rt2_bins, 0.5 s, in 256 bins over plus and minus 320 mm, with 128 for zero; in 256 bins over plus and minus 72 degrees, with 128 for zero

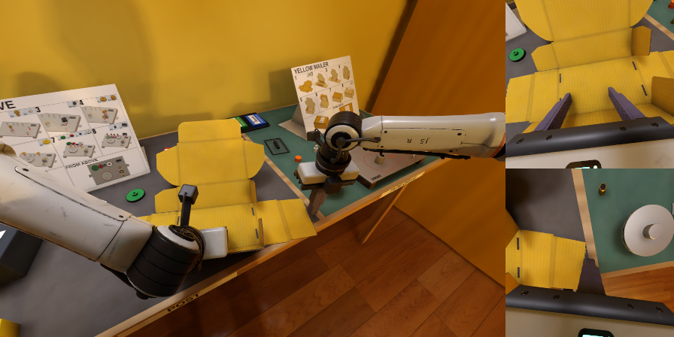R 457 -242 13, 6 0 -100, -3 -100 0, 0. L 420 61 19, 58 -3 -81, -5 -100 0, 90. Base. Camera 151 -14 455, 75 -13 -65, -17 -99 0

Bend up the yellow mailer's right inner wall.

0 128 134 136 129 128 128 254 128 128 128 128 128 128 76 128 128 128
